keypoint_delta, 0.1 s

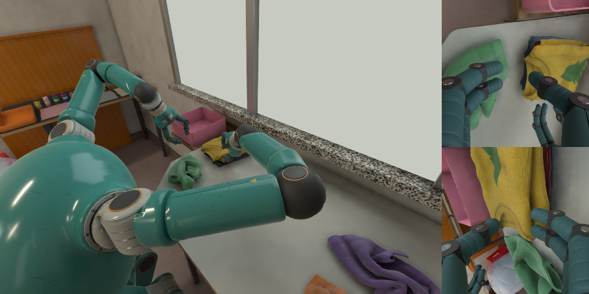R -19 508 735, -30 66 69, 25 75 -61, 36, tips 0 -27 146, 12 26 147, -12 26 147. L -199 465 788, 36 91 22, 77 -42 48, 30, tips 0 24 145, 12 -23 147, -12 -23 147. Base. Camera 598, -4 56 83, 100 8 0

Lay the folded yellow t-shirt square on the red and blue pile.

R501497497499496503502502498t500500500i500500500m500500500 L500499500504499503497503499t500500500i500499500m500500500 B500500500
